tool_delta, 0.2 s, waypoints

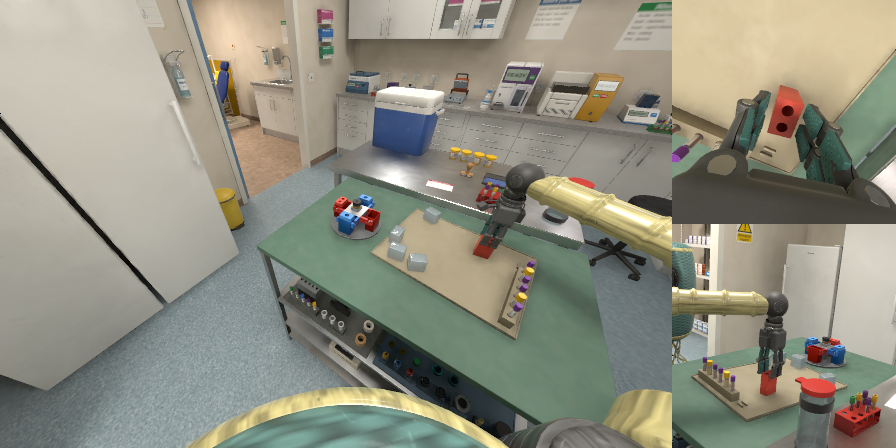R 539 544 575, 1 100 -1, 49 0 87, 46. Base. Head -12 40. Camera 640, 0 64 77, 100 0 0

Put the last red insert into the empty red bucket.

R500500502 B500500500 E500500
